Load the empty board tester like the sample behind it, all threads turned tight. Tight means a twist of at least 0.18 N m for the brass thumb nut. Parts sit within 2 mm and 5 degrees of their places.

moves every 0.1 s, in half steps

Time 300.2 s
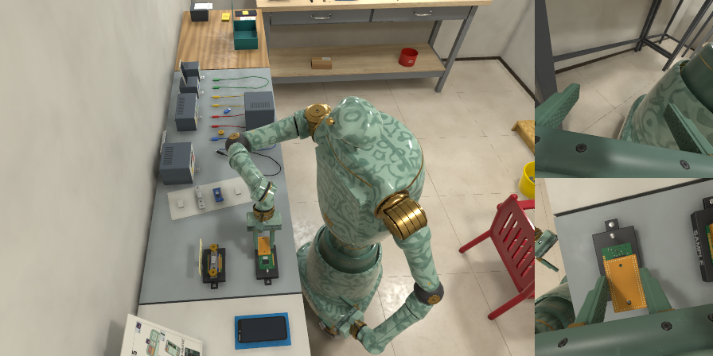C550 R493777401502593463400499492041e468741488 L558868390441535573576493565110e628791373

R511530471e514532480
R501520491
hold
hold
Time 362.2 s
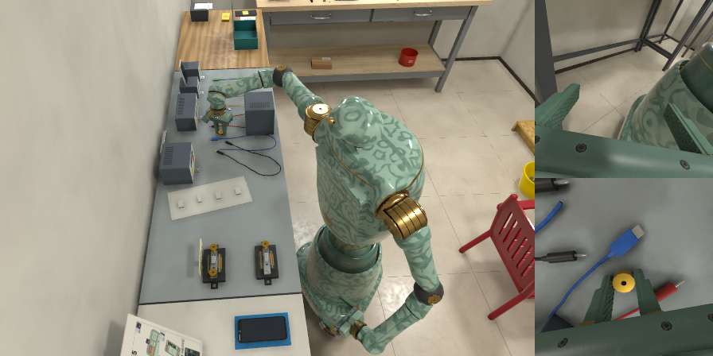C550 R441794565499600501408499538025e511726580 L558868390441535573576493565110e628791374

hold
hold
R500488500
R500468500
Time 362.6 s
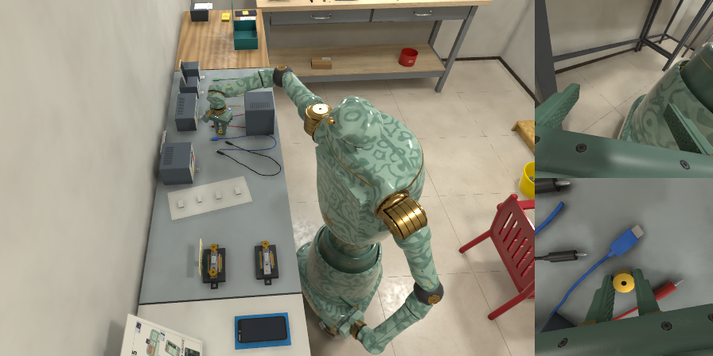C550 R441793565500600501408499538025e511726580 L558868390441535573576493565110e628791374

R503442490500496500500
R505422471500486500500
R506424443499478503500
R507442415498470505500
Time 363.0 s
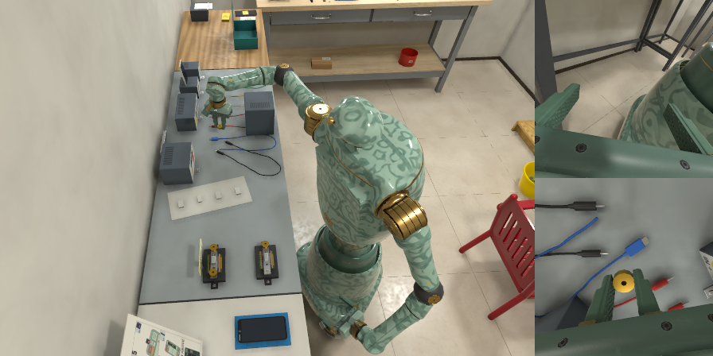C550 R442778556498600500404498527025e512725580 L558868390441535573576493565110e628791374

R509464396498464507500
R511482389497460510500
R510490387494458515500
R509494385494456519500
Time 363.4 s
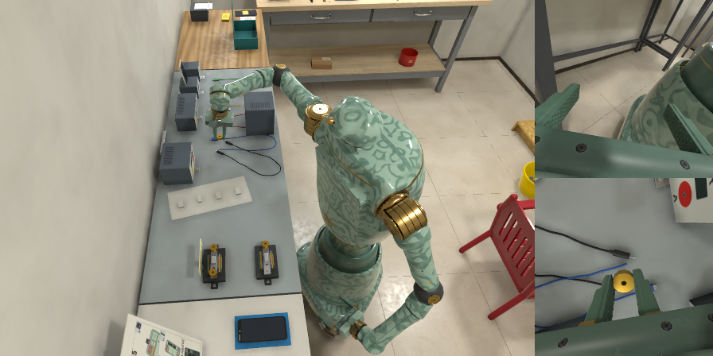C550 R443774536491600497400491502025e508724578 L558868390441535573576493565110e628791374

R509496383496452525500
R507496384498450526500
R507496385501448527500
R507496384503446527500
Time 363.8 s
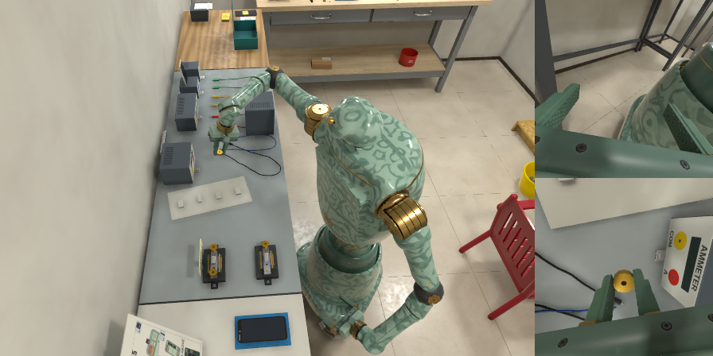C550 R445774508473596490412471463025e501724575 L558868390441535573576493565110e628791374

R509494383506444525500e443496462
R511494384511444520500e433488451
R514494387514444516500
R520496390518444511500
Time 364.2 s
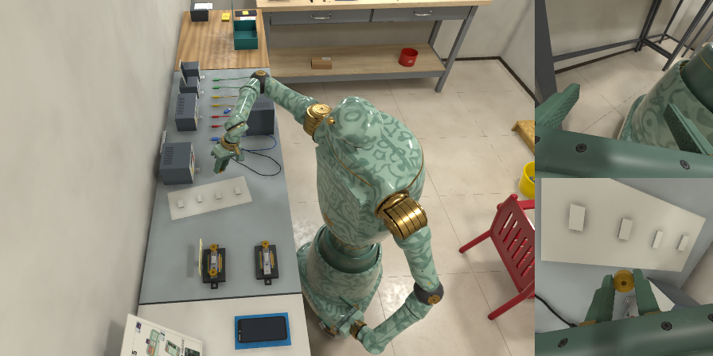C550 R447773487466593486435465432025e487723564 L559868390441535573576493565110e628791374

R526496390520442508500
R531496392520444508500
R536496395520444508500
R542496395520444508500
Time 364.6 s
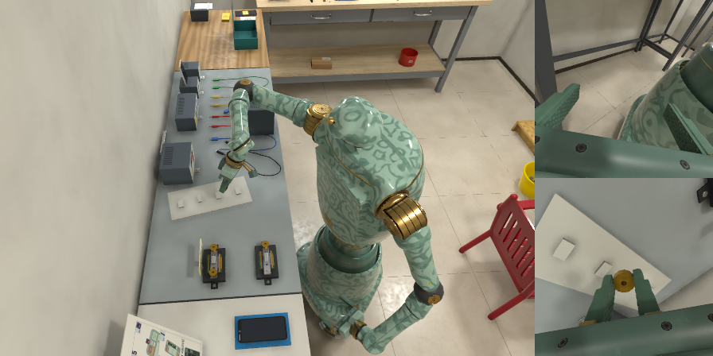C550 R455772461466593486477477406025e473719544 L558868390441535573576493565110e628791373

R547496397520444504500
R552496400522446497500
R556496403522446490500
R558496402523446486500
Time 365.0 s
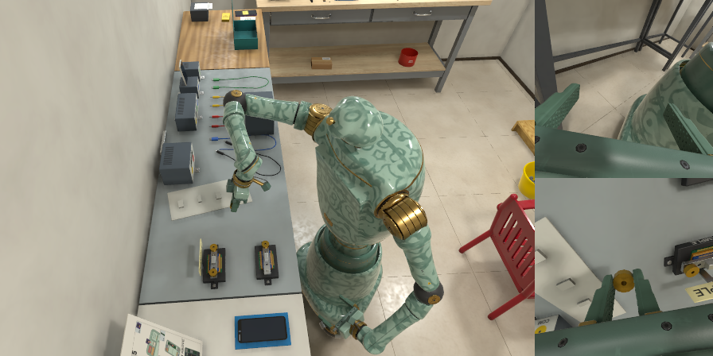C550 R466772439475596489516493402025e465714519 L558868390441535573576493565110e628791373

R558496402521448482500
R559496402519450481500
R560496403514452480500
R558496404511454482500
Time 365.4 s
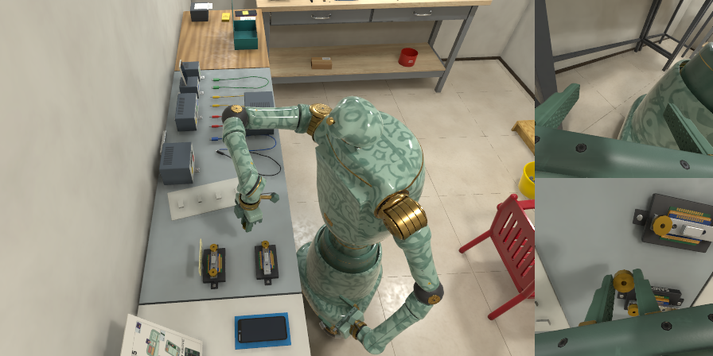C550 R478771418491600497550502414025e466710493 L558868390441535573576493565110e628791373

R556496403507456485500
R555496401504460488500
R553500402504464492500
R552504404502468495500
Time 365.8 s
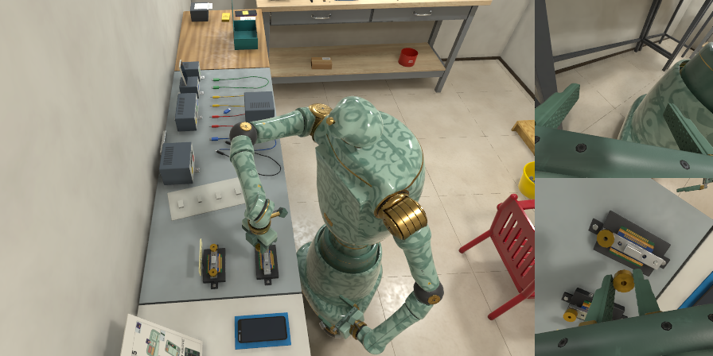C550 R490771397499600501573501432025e475710471 L558868390441535573576493565110e628791373

R542512420499476498500
R527522449497488499500
R511522477497496499500
R502512493
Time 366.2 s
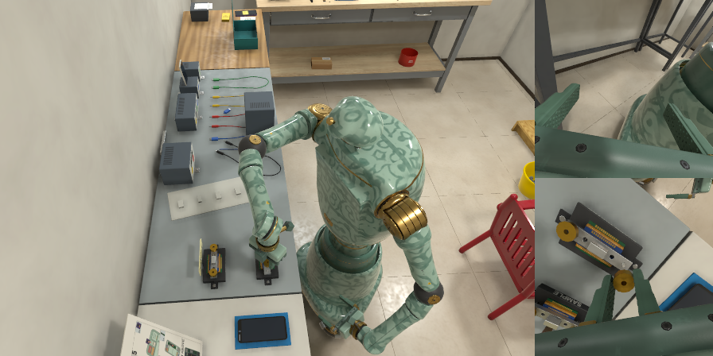C550 R495775387501600500579500439025e482713459 L558868390441535573576493565110e628791373

hold
hold
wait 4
R499500503
hold
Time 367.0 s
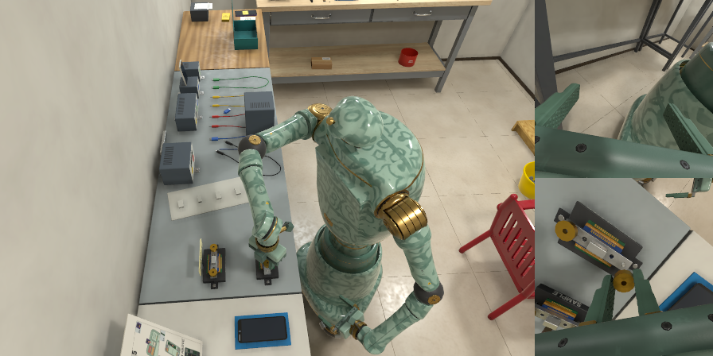C550 R495775387501600500579499439025e482713459 L558868390441535573576493565110e628791373

hold
hold
R502508499
R503520501501500502500
R503530501
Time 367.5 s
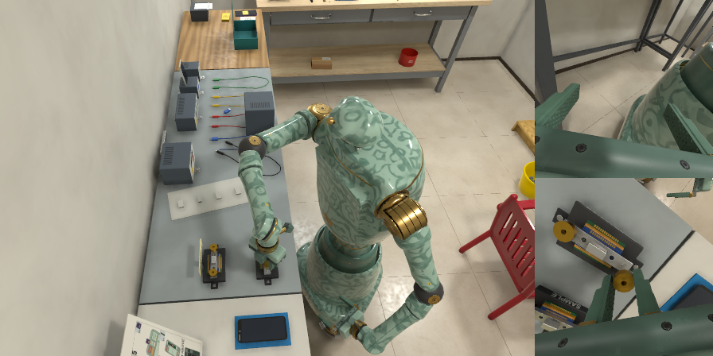C550 R495777387500600500579500438025e482714459 L558868390441535573576493565110e628791374

R503534501
R501530502
R501520502
R500512500
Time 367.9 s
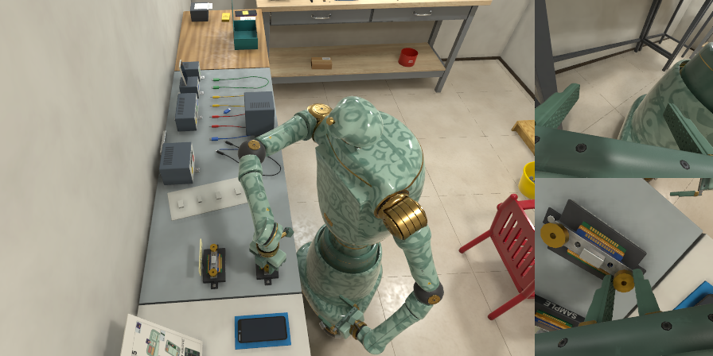C550 R495784388500600500579500439025e482718458 L558868390441535573576493565110e628791374

R500510500
hold
hold
hold
hold
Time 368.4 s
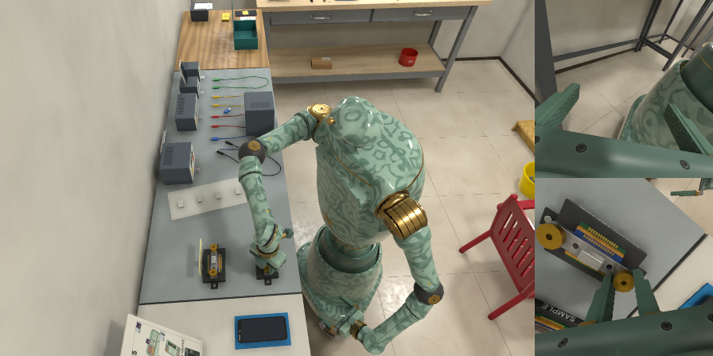C550 R495785388500600500579500439025e482719458 L559868390441535573576493565110e628791373

R500502500500528500500e498512501
R500502500500562500500
R500502500500588500500
R500502500500604500500
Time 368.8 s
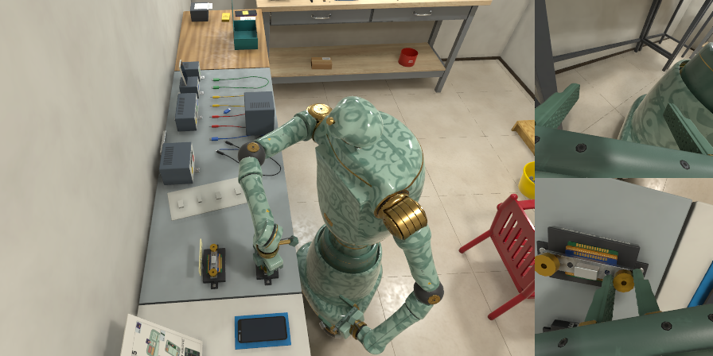C550 R495785388500600500542500409025e482721458 L558868390441535573576493565110e628791373

R500502500500612500500
R500502500500614500500e499522498
R502502499502614499500
R502502499502612499500
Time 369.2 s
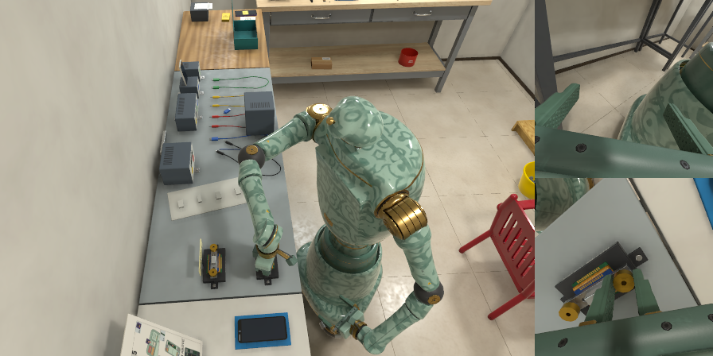C550 R495785388500600501471501404025e481724458 L559868390441535573576493565110e628791373

R499502498500612500500
R499502498500614500500e501526502
R499502498500614500500
R499502498500614500500
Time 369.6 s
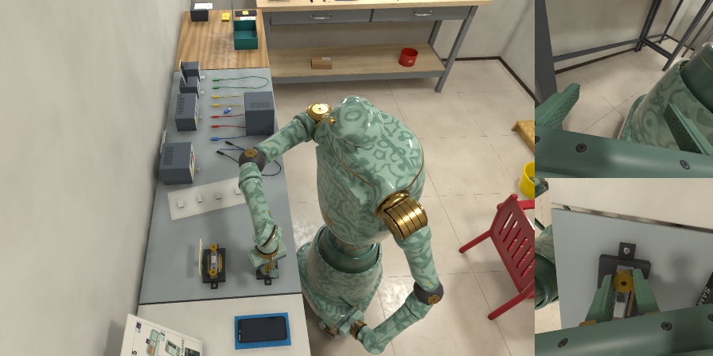C550 R495785387501600501406501466024e482728458 L559868390441535573576493565110e628791374

R499502498500614500500
R499502498500614500500e501528502
R497502499500612500500
R497502499500612500500
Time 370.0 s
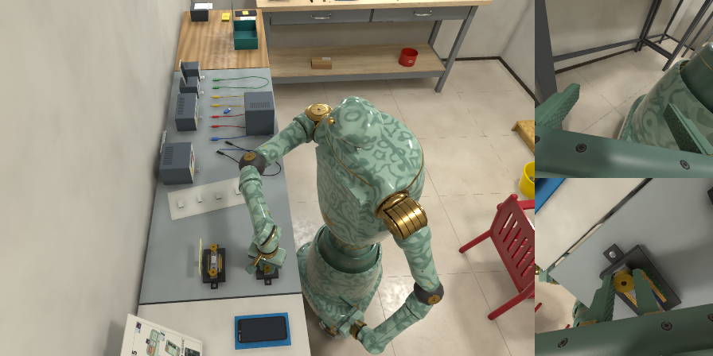C550 R495785387501600500411501545024e482733459 L559868390441535573576493565110e628791374

R497502499500614500500
R497502499500608500500
R497502499500582500500e502508499
R497502499500556500500
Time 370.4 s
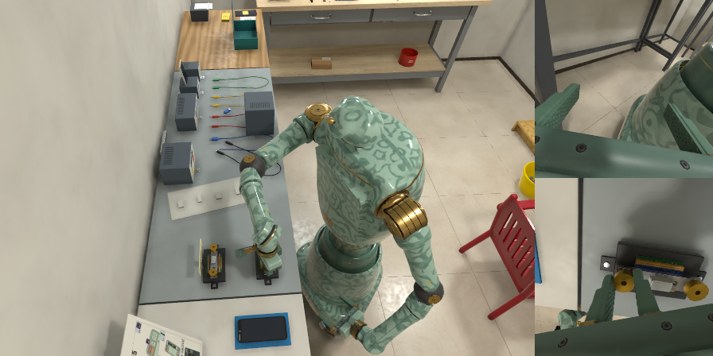C550 R495785388501600499459501591024e482737459 L559868390441535573576493565110e628791373

R497502499500542500500e498494501
R497502499501538502500
R498502501501538502500
R498500501500538500500
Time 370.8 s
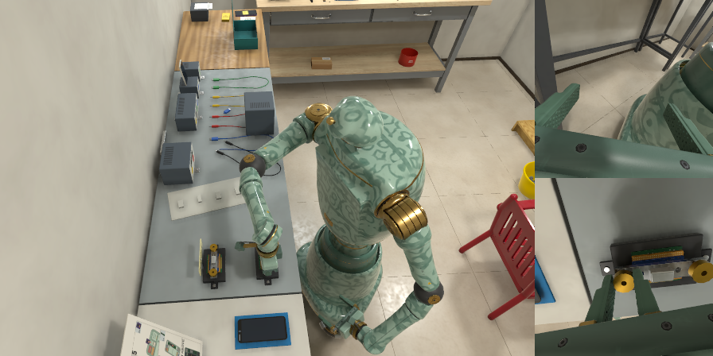C550 R495785388501600499486501599024e482736459 L559868390441535573576493565110e628791374

R498500501500538500500e498494501
R498502501500538500500
R498502501500538500500
R498502501500538500500
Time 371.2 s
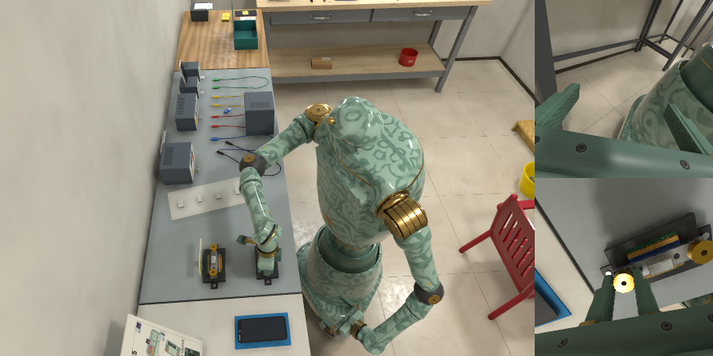C550 R495785388501600499513501599024e482736459 L559868390441535573576493565110e628791373

R498502501500538500500e501500497
R498502501500544500500
R498502501500568500500e499494498
R498502501500596500500
